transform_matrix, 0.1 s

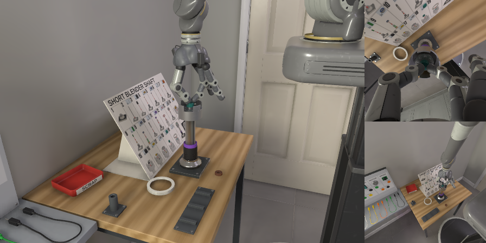R 440 28 1039, 0 1 -100, -63 -78 -1, 3, tips 0 -13 172, 30 104 172, 0 13 175, -30 102 174. Base. Camera 142 885 1326, 33 -86 -38, -94 -35 -1
matrix: 0.775 -0.631 0.002 0.440 -0.631 -0.775 0.006 0.028 -0.002 -0.006 -1.000 1.039; gripper: 0.003; thumb: 0.000 -0.013 0.172; index: 0.030 0.104 0.172; middle: 0.000 0.013 0.175; ring: -0.030 0.102 0.174
base: 0.000 0.000 0.000

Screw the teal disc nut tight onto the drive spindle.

matrix: 0.428 -0.904 0.004 0.439 -0.904 -0.428 0.005 0.030 -0.002 -0.006 -1.000 1.033; gripper: 0.000; thumb: 0.000 0.006 0.163; index: 0.030 0.100 0.174; middle: 0.000 -0.022 0.155; ring: -0.030 0.110 0.170
